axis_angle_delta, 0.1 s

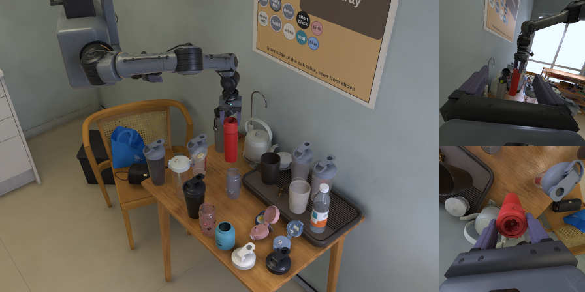R 543 -188 268, 0 0 -100, -95 31 0, 60. L 312 147 352, 70 -69 18, -71 -71 0, 94. Base. Camera 170 -1763 1410, 16 77 -62, 98 -21 -2

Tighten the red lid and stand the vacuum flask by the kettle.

right position: 0.1 0.1 -2.9; rotation: -0.94 -0.26 0.24 0.2; gripper: 5.0
left position: 0.0 0.0 0.0
base: 0.0 0.0 0.0
